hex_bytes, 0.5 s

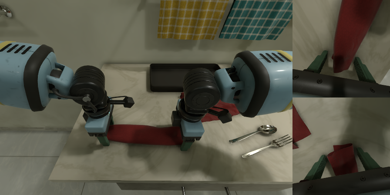R 120 391 212, 1 100 1, -1 1 -100, 79. L -131 392 223, 0 100 0, 0 0 -100, 69. Base. Head 0 45. Camera 1204, 0 71 71, 100 0 0

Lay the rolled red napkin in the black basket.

7FE8038178008008006A180080280F8008008007AB800800800800800
